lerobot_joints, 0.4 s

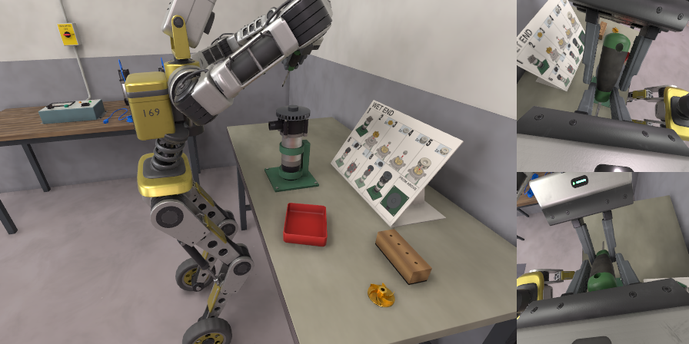R joints 129 27 -107 91 -31 57 -38, 424 41 420, -1 67 -74, 100 1 0, 46. L joints 102 46 -74 99 126 -74 -31, 424 61 403, 0 -71 -71, -100 0 0, 26. Torso joints 369. Base. Camera -27 -910 565, 27 83 -49, 95 -32 -2
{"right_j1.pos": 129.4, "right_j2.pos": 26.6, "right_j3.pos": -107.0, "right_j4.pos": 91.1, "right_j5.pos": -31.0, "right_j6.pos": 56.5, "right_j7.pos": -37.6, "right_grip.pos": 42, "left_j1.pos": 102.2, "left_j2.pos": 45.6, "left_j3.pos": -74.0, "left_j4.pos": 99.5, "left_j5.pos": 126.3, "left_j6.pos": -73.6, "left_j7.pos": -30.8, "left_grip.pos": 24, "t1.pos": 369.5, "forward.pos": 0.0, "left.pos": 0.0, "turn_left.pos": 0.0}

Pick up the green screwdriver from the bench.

{"right_j1.pos": 129.4, "right_j2.pos": 26.6, "right_j3.pos": -107.0, "right_j4.pos": 91.0, "right_j5.pos": -31.0, "right_j6.pos": 56.5, "right_j7.pos": -37.6, "right_grip.pos": 21, "left_j1.pos": 102.2, "left_j2.pos": 45.6, "left_j3.pos": -73.9, "left_j4.pos": 99.5, "left_j5.pos": 126.3, "left_j6.pos": -73.6, "left_j7.pos": -30.8, "left_grip.pos": 55, "t1.pos": 369.5, "forward.pos": -0.2, "left.pos": 0.0, "turn_left.pos": 0.0}
